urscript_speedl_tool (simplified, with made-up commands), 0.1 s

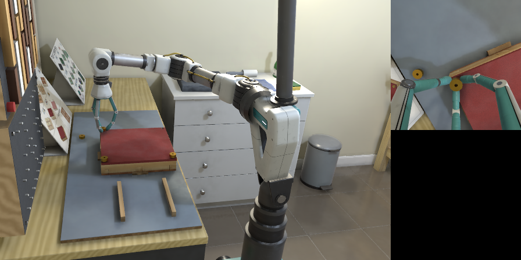R -343 705 1448, 0 100 0, 76 0 -65, 19, tips 0 -16 199, 14 7 199, -14 8 199. Base. Camera 784, 3 43 90, 100 -7 0

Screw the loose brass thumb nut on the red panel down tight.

speedl(in_tool([0.000, 0.000, 0.000, 0.04, 0.00, 0.57]), a=5)
rq_move(249)
set_thumb([0.000, 0.011, -0.008])
set_index([-0.017, 0.002, -0.011])
set_middle([0.005, -0.010, -0.010])
set_base([0.000, 0.000, 0.00])
